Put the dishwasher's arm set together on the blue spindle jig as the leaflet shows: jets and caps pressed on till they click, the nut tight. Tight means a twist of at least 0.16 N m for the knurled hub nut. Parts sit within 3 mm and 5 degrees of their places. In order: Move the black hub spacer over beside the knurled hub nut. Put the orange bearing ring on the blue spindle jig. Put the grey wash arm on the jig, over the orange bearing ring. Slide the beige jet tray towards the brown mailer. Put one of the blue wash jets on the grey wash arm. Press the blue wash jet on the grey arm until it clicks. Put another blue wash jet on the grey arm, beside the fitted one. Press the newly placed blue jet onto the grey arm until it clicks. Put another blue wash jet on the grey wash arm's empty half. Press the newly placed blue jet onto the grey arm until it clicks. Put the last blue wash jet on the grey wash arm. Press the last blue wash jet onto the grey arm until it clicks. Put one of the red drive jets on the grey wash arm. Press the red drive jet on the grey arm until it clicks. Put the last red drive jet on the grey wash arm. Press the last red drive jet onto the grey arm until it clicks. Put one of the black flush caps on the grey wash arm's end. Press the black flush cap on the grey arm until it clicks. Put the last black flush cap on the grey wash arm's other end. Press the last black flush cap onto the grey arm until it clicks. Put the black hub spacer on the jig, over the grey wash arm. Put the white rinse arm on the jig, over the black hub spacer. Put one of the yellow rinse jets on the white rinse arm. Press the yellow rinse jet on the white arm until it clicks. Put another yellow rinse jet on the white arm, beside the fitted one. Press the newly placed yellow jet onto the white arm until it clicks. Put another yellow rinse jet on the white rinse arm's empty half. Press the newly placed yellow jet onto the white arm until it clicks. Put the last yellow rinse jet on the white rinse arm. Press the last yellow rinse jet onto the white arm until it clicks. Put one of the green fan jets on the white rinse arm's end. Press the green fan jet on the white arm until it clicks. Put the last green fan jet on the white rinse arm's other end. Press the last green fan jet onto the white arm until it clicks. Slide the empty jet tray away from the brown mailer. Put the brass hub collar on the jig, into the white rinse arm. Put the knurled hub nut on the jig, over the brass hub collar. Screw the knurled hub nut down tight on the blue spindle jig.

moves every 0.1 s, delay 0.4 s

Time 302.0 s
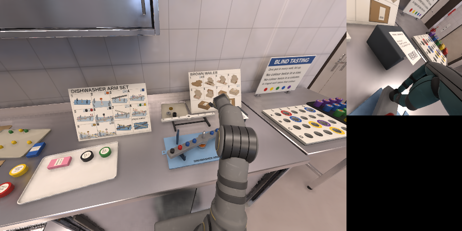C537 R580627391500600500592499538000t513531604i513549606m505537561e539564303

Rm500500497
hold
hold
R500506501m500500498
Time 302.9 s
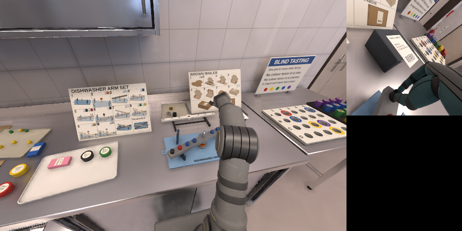C537 R580623392501600502592498538000t513532603i513548605m505537554e539564303

R500501500
R500501500
R500500500
hold
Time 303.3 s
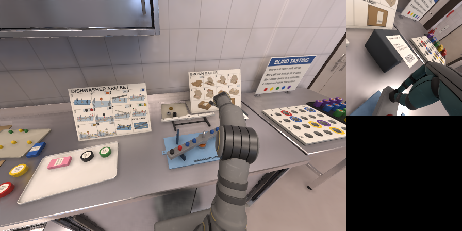C537 R580623392501600502592498538000t513532604i514548605m505537554e538564303

R500499500
R500498500
R500497500
R500496501m500501499
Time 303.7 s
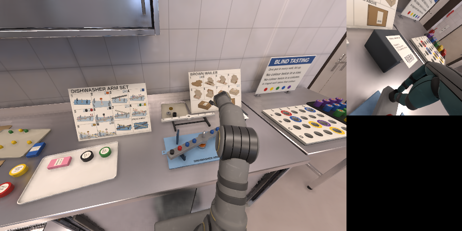C537 R580622392501600502592498539000t513532604i514548605m505537554e538564303

R500495501t501506498i501491497
R500493501i500496499
R500492500t501505498i501495498
R500493500t500497501i500503501m500498509
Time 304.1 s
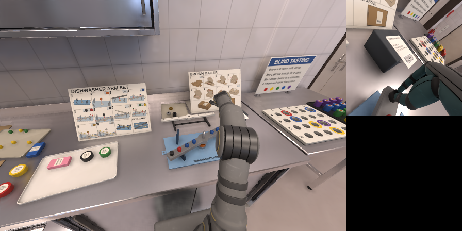C537 R580622391501600501592498538000t513533604i514546605m505537554e538564302

Rt500501500i500499500
Rt501505498i501495498m500499505
Rt501508498i501492497m500500498
Rt500497501i500502501m500500502
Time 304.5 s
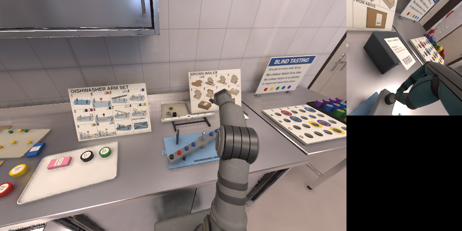C537 R580619392501600501592498539000t513534603i514543604m505538554e538564302

Rt500500501i500499500m500500502
R500499499t499498501i499503501m500500504
hold
R500499500501500500500t500499500
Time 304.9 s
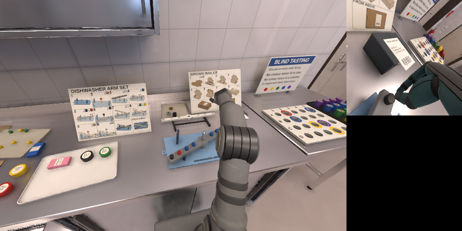C537 R580619392501600501592498538000t513534603i514543604m505536559e538564302

hold
hold
hold
R491499505500499501500
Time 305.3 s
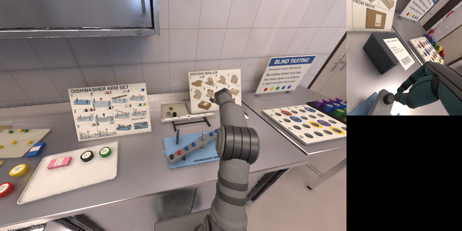C537 R580619391501600502592498538000t512532604i514546605m505536563e538564302

R479499510501498501500t500497500i500504500
R464502518503495503500t500491500i499509500
R452506523505493504500t500486500i499514500
R446509527507490506500t500484500i499516500
R442510528508489507500
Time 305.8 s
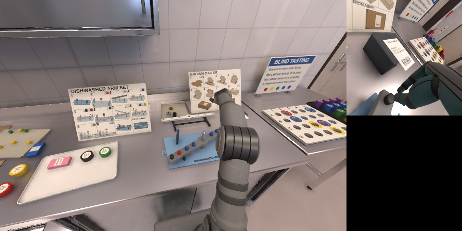C537 R579619392501600502592498539000t513532604i514546605m505536563e538564302

R442510528509487507500
R442510528509487508500
R443510528510486508500
R443510529510486508500
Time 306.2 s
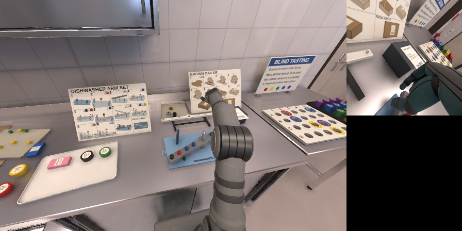C537 R565620399497600507589500545015t513520604i513559605m505536563e535565304

R443510529510486508500
R443510529509487508500
R442510528509488508500
R444510528508489507500
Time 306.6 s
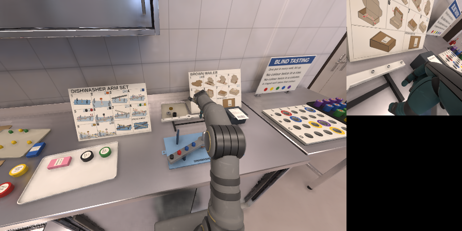C537 R545624409487598516581502558024t513514604i512565605m505536563e532567306

R450509524507491505500
R460507520505493504500
R476504513
R488502506
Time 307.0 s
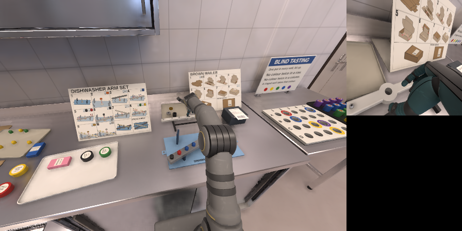C537 R526627419475594523571502570025t513514604i512565605m505536563e529571311

hold
hold
hold
hold
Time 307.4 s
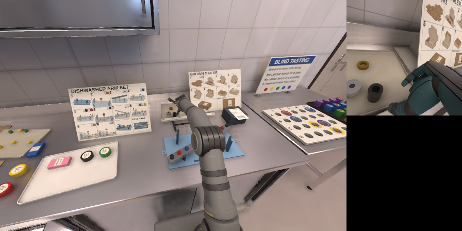C537 R511629426468591526565501576025t513514604i512565605m505536563e526577316

hold
hold
R501499500
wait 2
R495502506
R488506511501500500500
R482512515
R481516516
